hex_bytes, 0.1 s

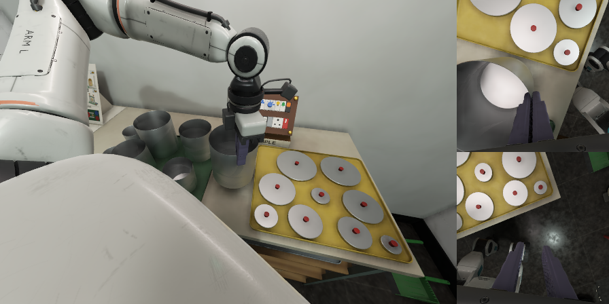R 364 237 10, 0 100 0, 74 0 -67, 32. L 34 325 284, 0 100 0, 23 0 -97, 2. Base. Head 42 46. Camera 506, 0 72 69, 100 0 0

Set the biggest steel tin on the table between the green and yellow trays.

800800800800800800BFE7FD801848800800800FFC800800800800800
